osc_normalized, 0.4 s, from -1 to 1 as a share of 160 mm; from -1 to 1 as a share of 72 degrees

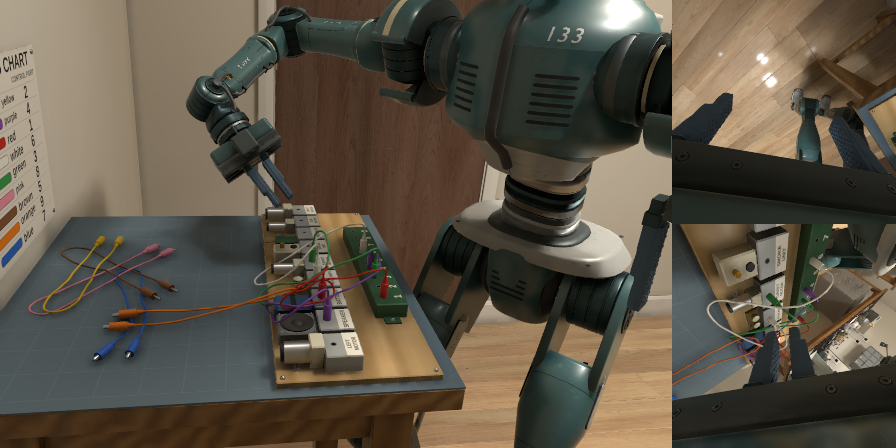R 280 -291 134, -14 75 -65, -81 29 51, 13. L 379 334 227, 0 0 -100, 0 -100 0, 110. Base. Camera 862 368 444, -68 -63 -37, -69 72 5

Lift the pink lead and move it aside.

[0.384, -0.208, 0.008, -0.056, 0.323, -0.422, 0.76, 0.000, 0.000, 0.000, 0.000, 0.000, 0.000, -1.00, 0.000, 0.000, 0.000]
